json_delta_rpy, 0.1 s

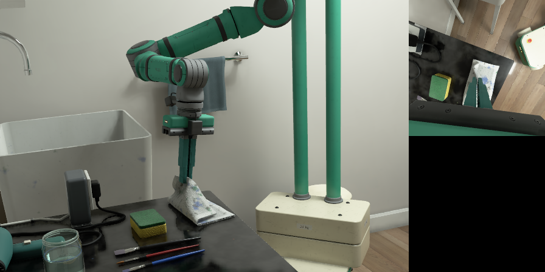R 546 -85 819, 11 -7 -99, -83 54 -14, 4. Camera 1695 574 1247, -86 -45 -23, -45 89 -6

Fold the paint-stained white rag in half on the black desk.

{"arm": {"position": {"x": -13.1, "y": 2.9, "z": -9.1}, "rotation": {"roll": -0.4, "pitch": -1.0, "yaw": 0.3}, "grip": 0.04}}
